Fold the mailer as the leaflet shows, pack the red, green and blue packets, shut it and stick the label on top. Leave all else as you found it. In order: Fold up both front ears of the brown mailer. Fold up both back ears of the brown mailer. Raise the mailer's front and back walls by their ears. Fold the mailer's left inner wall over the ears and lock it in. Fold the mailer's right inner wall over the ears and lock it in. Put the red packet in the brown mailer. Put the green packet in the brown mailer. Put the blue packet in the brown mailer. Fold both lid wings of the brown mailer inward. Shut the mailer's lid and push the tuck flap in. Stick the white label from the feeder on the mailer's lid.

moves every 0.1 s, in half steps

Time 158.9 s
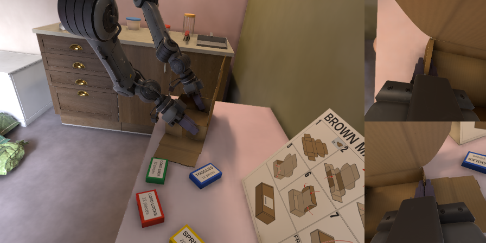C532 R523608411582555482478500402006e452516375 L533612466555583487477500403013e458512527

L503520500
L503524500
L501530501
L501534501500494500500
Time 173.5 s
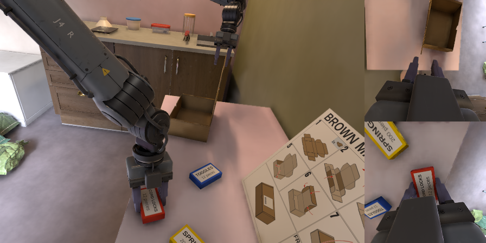C532 R490611335505599487406500465050e431490334 L547567482488588455402497521036e505494565

R507434529500492500500e486464472
R514452560500484500500
R523468590500476500500
R525480607500472500500 L500500503
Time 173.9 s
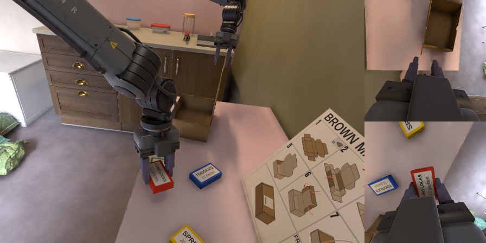C532 R494601350507599488412500453050e429486331 L547567482488588455402497521036e505494565

R528484613500470500500
R528482613500470500500e520532519
R528482613500470500500e527534521
R529484612500470500500e531536525
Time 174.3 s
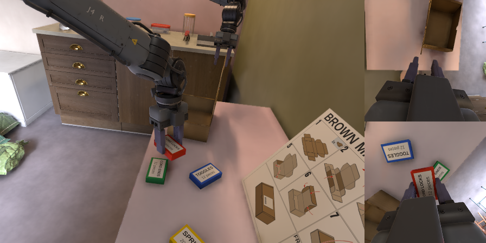C532 R499598371509599489423500436050e433493336 L547567482488588455402497521036e505494565

R529484612503470500500e537538528
R529484612503470500500
R532486612500472500500
R533492613500474500500 L500500500
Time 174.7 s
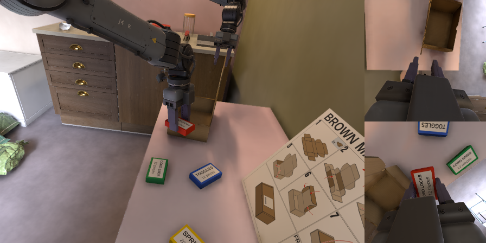C532 R506595396511599492440500420050e443502343 L547567482488588455402497521036e505494565

R539496611500474500500
R542500608500476500500
R542502608500476500500
R541502609501476499500
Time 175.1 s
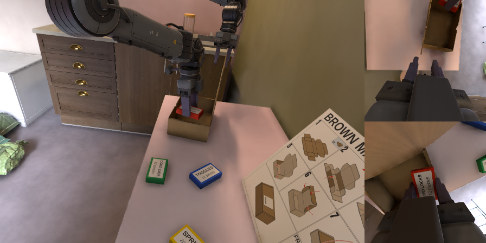C532 R516595424513599494458500409050e457511356 L547567482488588455402497521036e505494565

R543500609501478499500
R545500608500478500500e566522581
R543502609501476501500e567516585
R541502601501478501500e559508582
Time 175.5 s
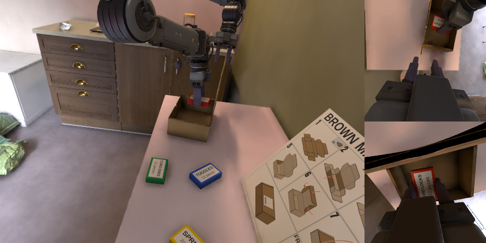C532 R526595448513599497475500403050e472516373 L547567482488588455402497521036e505494565

R524500562500486500500e533504551
hold
hold
hold
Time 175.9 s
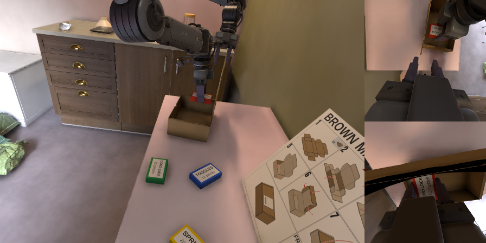C532 R528595452514599497479500402050e476516380 L547567482488588455402497521036e505494565

R506530500
R510564499
R509572498
R503566500
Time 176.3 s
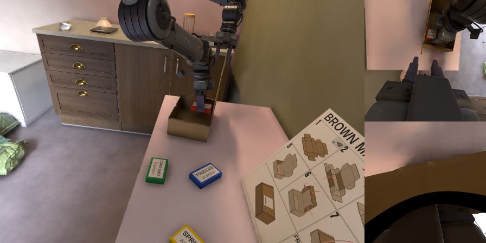C532 R529606452514599497479500402050e479516383 L547567482488588455402497521036e505494565

R500554500
R500540500500500500510
R500524500500500500508
R500510500
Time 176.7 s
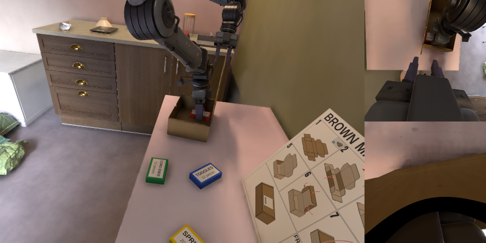C532 R529616452514599497479500402058e482516387 L547567482488588455402497521036e505494565

hold
hold
hold
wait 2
R497460500
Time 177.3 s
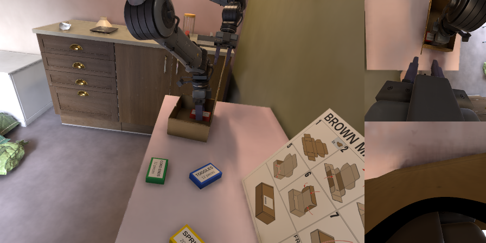C532 R529616452514599497479500402058e482516387 L547567482488588455402497521036e505494565

R496418501
R490402495
R482406484500498500500
R471438448500494500500e459496435
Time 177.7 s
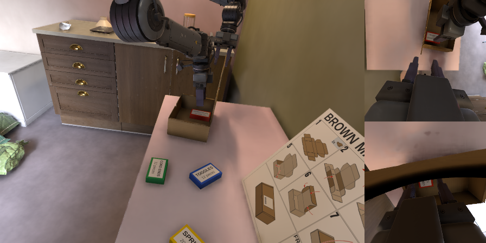C532 R527596451514599497479500402058e475516378 L547567482488588455402497521036e505494565

R461478408500490500500e456488413
R458498386499486501500
R455500386499486501500
R457500388500486500500
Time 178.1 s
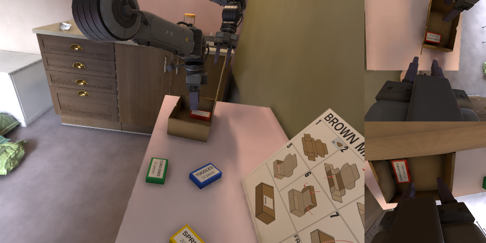C532 R520593432514599498487500401058e464512359 L547567482488588455402497521036e505494565

R458502389500484500500e463452404
R460502398500478500500
R466502412500470500515
R468504426500460500500
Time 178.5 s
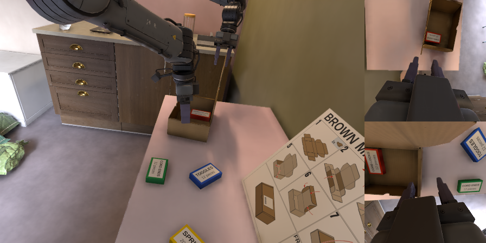C532 R510593409514599501503500400058e457501339 L547567482488588455402497521036e505494565

R473506438500452500500
R477506445500444500500
R477506451499440501500
R476504454499440501500
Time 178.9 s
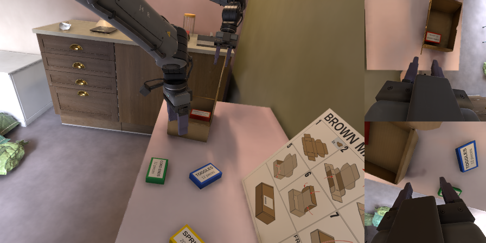C532 R504594395513599506541500409073e459491327 L547567482488588455402497521036e505494565

R478506455500440500500
R479506454500438500500
R478506455500438500500
R478506455500440500500
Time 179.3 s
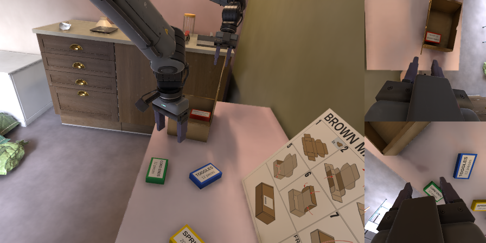C532 R499596384508599511581500442073e460483320 L547567482488588455402497521036e505494565

R476508454500440500500
R478510452500442500500
R479518451500448500500e510480488
R481542447500462500500
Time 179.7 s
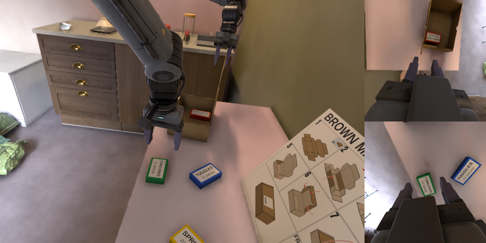C532 R494598374503599514598500482073e461477317 L547567482488588455402497521036e505494565

R485558448500476500500
R489540470
hold
R500500497500500500500
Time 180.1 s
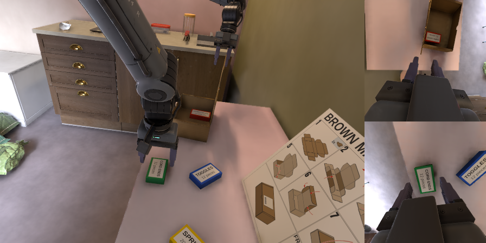C532 R491607366501599514600500492073e461478318 L547567482488588455402497521036e505494565

hold
hold
R503526500
R504550499500500500473
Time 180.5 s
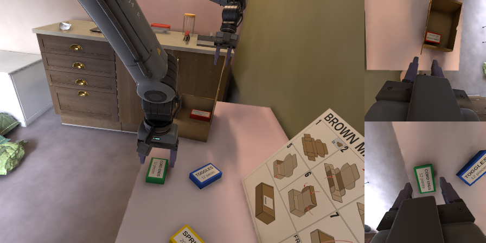C532 R492609366501599514600500493073e462480318 L547567482488588455402497521036e505494565

R503548500
R500532497
R499516499
R500504500
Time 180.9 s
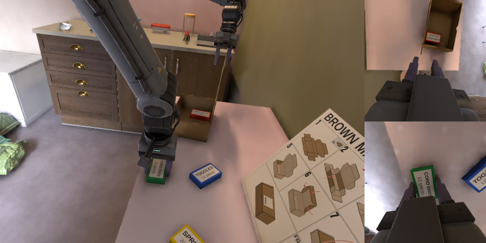C532 R492616366501599514600500493051e463485322 L547567482488588455402497521036e505494565

hold
hold
R500502500500500500495
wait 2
R501466501
R503434506500506500500
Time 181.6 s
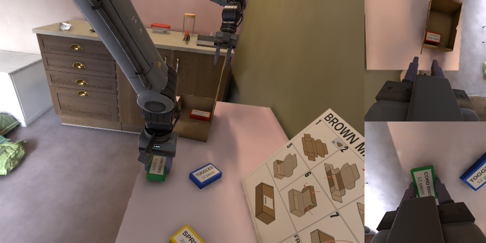C532 R492611366501599514600500492050e462483321 L547567482488588455402497521036e505494565

R508434514500520500500
R513452532500536500500
R519468548500548500500
R522480553500558500500
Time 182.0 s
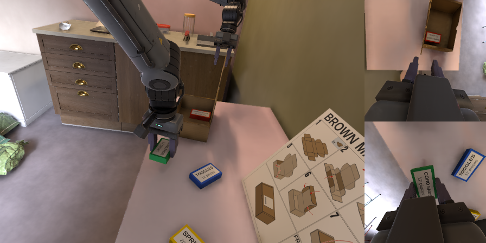C532 R495601374505599513593500463050e460479318 L547567482488588455402497521036e505494565

R524484556500562500500
R523484558500562500500e501528518
R524482556500562500500
R524482556500562500500
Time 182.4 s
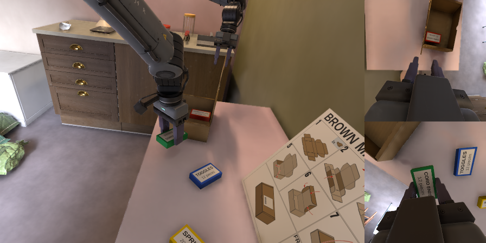C532 R501598386511599509565500424050e459485322 L547567482488588455402497521036e505494565

R524484559500562500500
R527488562500560500500
R532488568500558500500
R538490574500558500500
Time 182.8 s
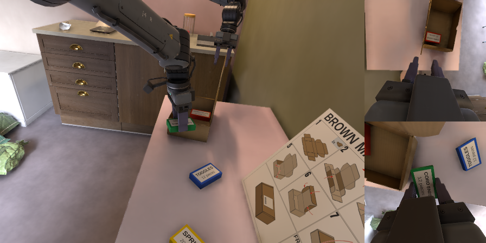C532 R506595398513599504530500405050e458495331 L547567482488588455402497521036e505494565

R545496584500554500500
R551500594500550500500
R559502600500548500500
R555502596500544500500
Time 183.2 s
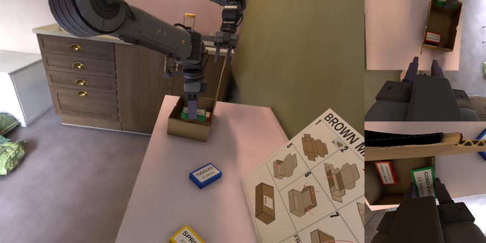C532 R519595421513599498486500401050e460509352 L547567482488588455402497521036e505494565

R534500561499526499500
R512500519499508499500
hold
hold
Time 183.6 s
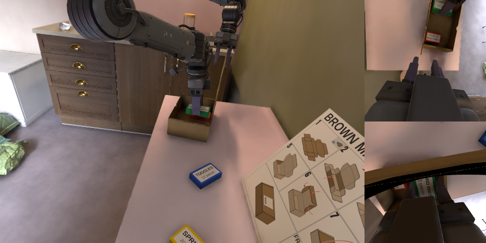C532 R522595426514599497479500402050e463513360 L547567482488588455402497521036e505494565

R504532499e520498498
R510564496e535500506
R510572496e532502511
R501566501e523504517
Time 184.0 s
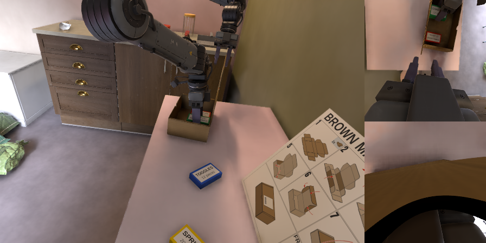C532 R524608425513599496479499402050e469513361 L547567482488588455402497521036e505494565

R499554501e518502516
R500540500501500499510
R500524500501500499507
R499510499
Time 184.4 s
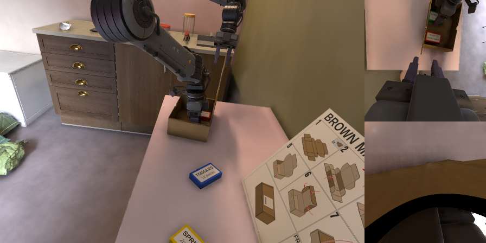C532 R524615426514599497479500402050e472513364 L547567482488588455402497521036e505494565

hold
R500504500
hold
hold
hold
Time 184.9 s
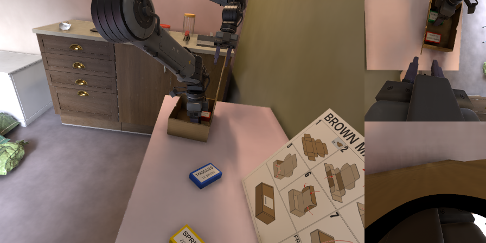C532 R524616426514599497479500402057e472513365 L547567482488588455402497521036e505494565

hold
R497460500
R497420500
R490402495
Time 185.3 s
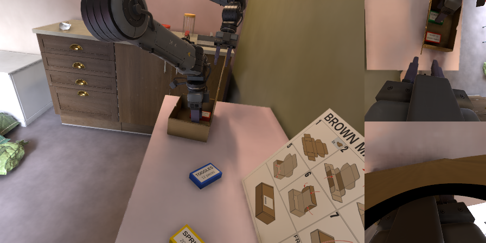C532 R523604425514599497479500402057e469513361 L547567482488588455402497521036e505494565

R482404489499498501500
R464438457499488501500e455480451
R451476423500478500500e462464421
R453496399500470500500e471450407
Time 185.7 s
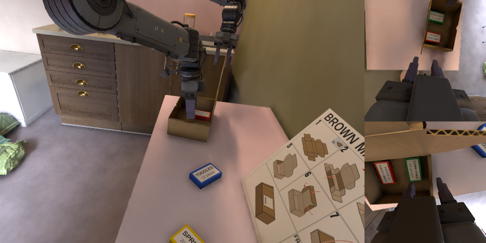C532 R515593414514599499490500400057e459508350 L547567482488588455402497521036e505494565

R463502398500466500516e481444411
R490506398500460500500e499444425
R516508396499452501500e514448435
R534510395499448501500e526450446
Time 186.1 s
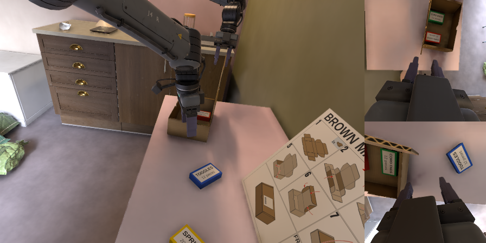C532 R514595391514599503524499403073e458496332 L547567482488588455402497521036e505494565

R540512396501448501500
R540514396501448501500
R535520400500452500500
R521544413500468500500
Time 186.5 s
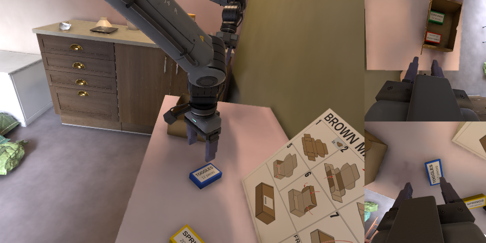C532 R522599368511599508557500418073e464487324 L547567482488588455402497521036e505494565

R506562429500482500500
R499544460
hold
hold
R500500500
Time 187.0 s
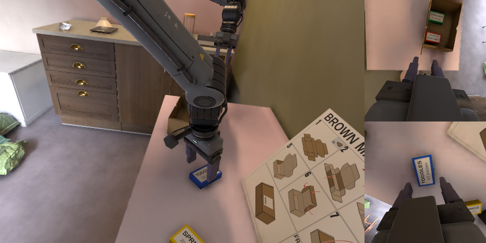C532 R522606361511599509562500421073e466487324 L547567482488588455402497521036e505494565

R500506500
R501526499
R501546499500500500473
R503546500
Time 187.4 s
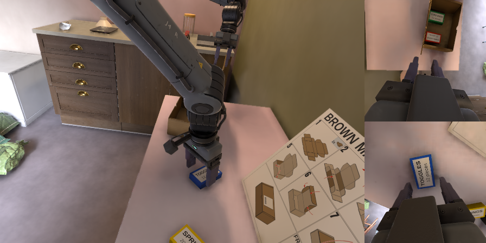C532 R522612361511599509562500421073e467491327 L547567482488588455402497521036e505494565

R503532500
R500516497
hold
hold
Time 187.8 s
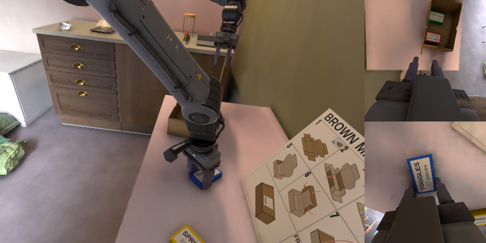C532 R523616361511599509562500421050e468493330 L547567482488588455402497521036e505494565

hold
hold
R500500500500500500495
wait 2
R500464503
R495430510500502500500
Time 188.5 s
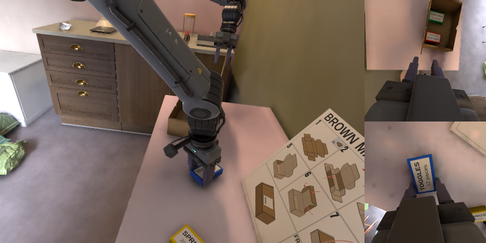C532 R523611361511599509561500421050e467491328 L547567482488588455402497521036e505494565

R482430528500512500500
R466448558500524500500
R452462587500532500500e473502500
R445472600500538500500
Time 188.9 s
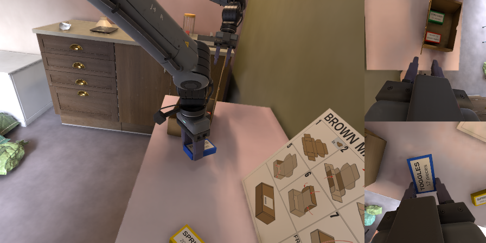C532 R516601373512599506548500412050e461488324 L547567482488588455402497521036e505494565

R445474602500540500500
R446476604500540500500
R457480607500538500500
R471484608500534500500
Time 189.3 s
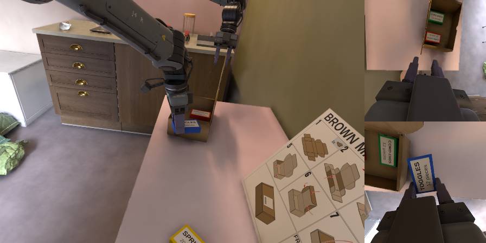C532 R504595399514599502516500401050e454495332 L547567482488588455402497521036e505494565

R494492612501532499500
R509498614501530499500e518558576
R520500617500528500500e532556585
R526500617500528500500e540552591
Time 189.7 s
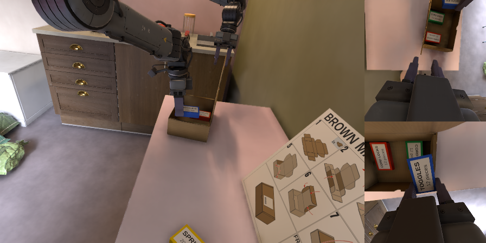C532 R507594424514599499493500400050e456507348 L547567482488588455402497521036e505494565

R525502619500528500500
R522502610500524500500
R516500567501514499500
R506500521
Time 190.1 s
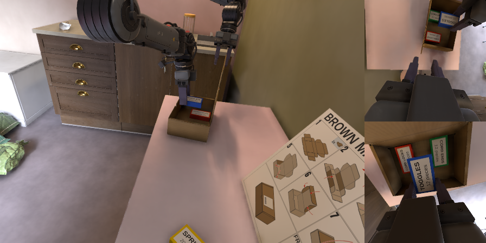C532 R511595443514599497479500402050e465515366 L547567482488588455402497521036e505494565

R500502494500500500500
R499500499
hold
hold
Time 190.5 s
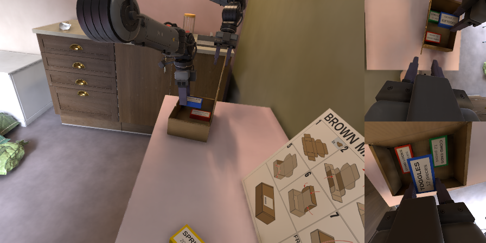C532 R511595443514599497479500402050e465515366 L547567482488588455402497521036e505494565

hold
R500532497
R500564500
R500572500
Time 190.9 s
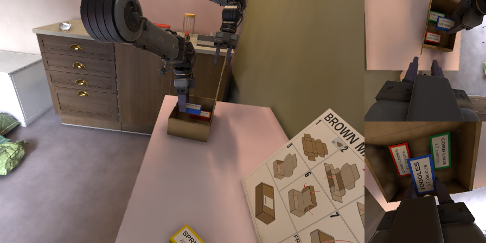C532 R511604443514599497479500402050e466515368 L547567482488588455402497521036e505494565

R500568500
R500556500
R500540500500500500510
R500522500500500500507
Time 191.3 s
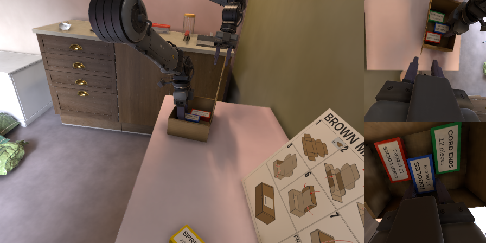C532 R511615442514599497479500402050e467516373 L547567482488588455402497521036e505494565

R499508499
R500502500
hold
hold
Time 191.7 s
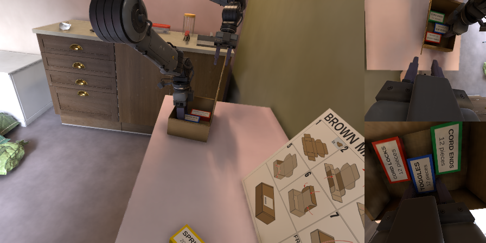C532 R511616442514599497479500402057e467516374 L547567482488588455402497521036e505494565

hold
hold
hold
R500462500e499496479
R500422500e493492463
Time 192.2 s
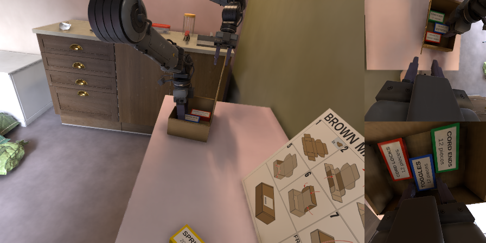C532 R511610443514599497479500402057e467516372 L547567482488588455402497521036e505494565

R500402494500498500500e486490458
R499400487501494499479
R500418462504476496500
R502438431509456492500
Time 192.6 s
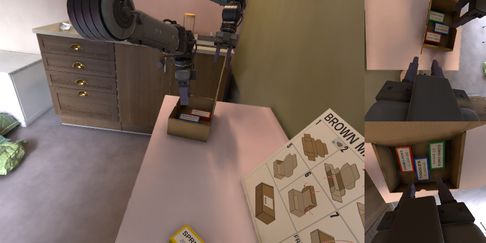C532 R511591437516599502492503400057e463513361 L547567482488588455402497521036e505494565

R501452412510446488500
R501456409510442488500
R504456412512442489500e485430397
R504456412512442489500
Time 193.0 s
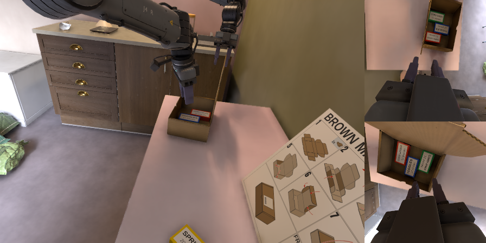C532 R511580417521596519535511407036e457500338 L547567482488588455402497521036e505494565

R505458414512444489500
R509460421512444489500
R521466432510442488500
R534470442508442488500
